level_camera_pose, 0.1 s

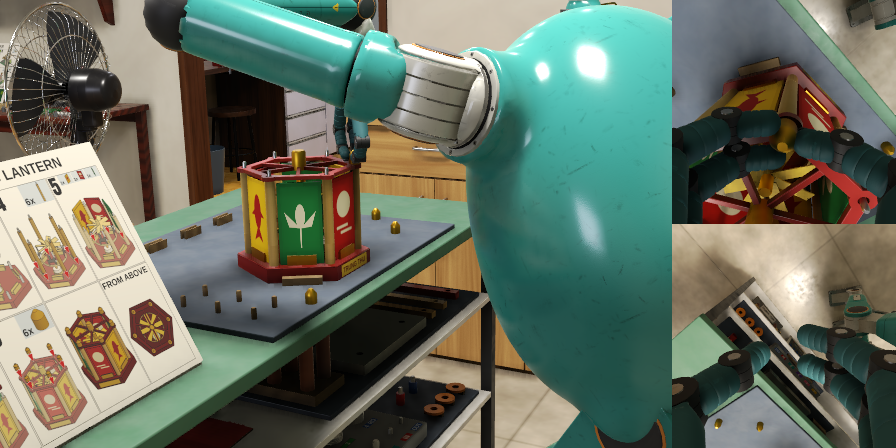R 429 196 1643, 0 100 0, 43 0 -90, 18, tips 0 -18 145, 12 17 146, -12 17 147. L 17 272 1400, -2 100 7, 22 7 -97, 5, tips 0 14 129, 12 -10 131, -12 -6 130. Base. Camera 445, -1 26 97, 100 4 0
R607549661500600500543500410018t500500500i500500500m500500500 L504568600498600507522507403005t500500500i500500500m500500500 B500500500

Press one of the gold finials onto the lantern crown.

Rm500499500 L504568600498600507522507403008t500502500i500498500m500498500
